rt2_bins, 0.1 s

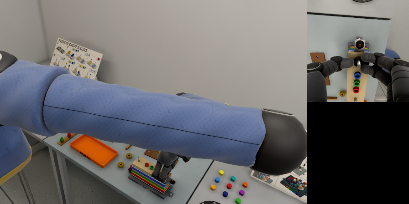R 525 -463 102, 0 1 -100, -100 0 0, 15, tips 0 -20 158, 15 16 160, -15 17 160. Base. Camera -131 -750 948, 72 41 -56, 54 -84 7

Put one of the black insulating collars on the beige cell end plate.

0 128 128 128 128 128 128 233 128 128 128 128 128 128 128 128 128 128 128 128
